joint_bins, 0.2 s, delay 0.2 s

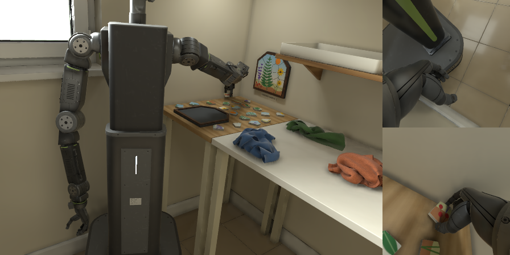R joints 45 53 -20 42 75 -62 -46, 566 -576 838, 0 -1 -100, 98 20 0, 30, tips 12 11 104, 13 69 105, 5 37 57, -8 34 51, -17 33 46. L joints -7 15 -105 27 -21 -13 34, -64 266 370, -8 60 -80, 6 80 60, 40, tips 13 -13 104, 18 -66 105, 3 -66 106, -10 -66 102, -23 -68 92. Torso joints 692. Base. Camera -1234 24 1335, 91 -19 -37, -18 -98 8

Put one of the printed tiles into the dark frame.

111 136 132 149 129 133 145 46 128 128 128 128 128 128 128 128 127 128 128 127 128 129 127 128 128 128 128 129 128 127 127 128 128 128 128 128 128 128 128 128 128 128 128 128 128 128 128 128 128 128
